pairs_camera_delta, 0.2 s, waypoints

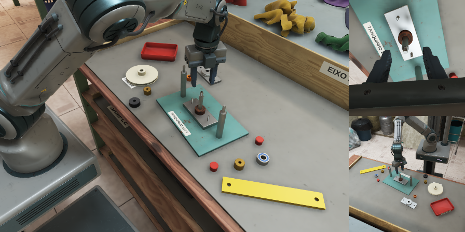R 89 -110 825, 0 70 71, 97 -18 17, 48. Base. Camera 661, 0 -71 -70

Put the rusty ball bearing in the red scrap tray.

position x=-2 y=+17 z=+5 rotation rx=+0.2 ry=+0.2 rz=+0.4
